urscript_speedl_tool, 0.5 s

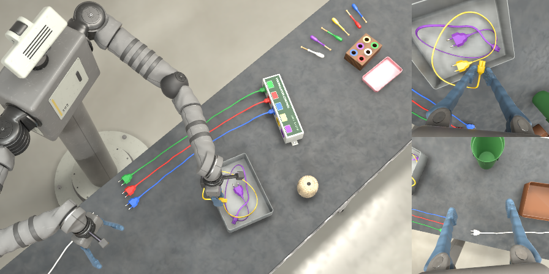R -376 1901 385, 30 94 -16, -47 0 -88, 124. L -16 2064 585, 11 98 -18, -9 -17 -98, 16. Camera 2145, -3 93 37, 100 3 0

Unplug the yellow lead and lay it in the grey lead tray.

speedl(in_tool([0.000, 0.000, 0.000, 0.00, 0.00, 0.00]), a=5) # right
rq_move(0) # right
speedl(in_tool([0.105, 0.007, 0.075, -0.08, 0.35, -0.25]), a=5) # left
rq_move(238) # left
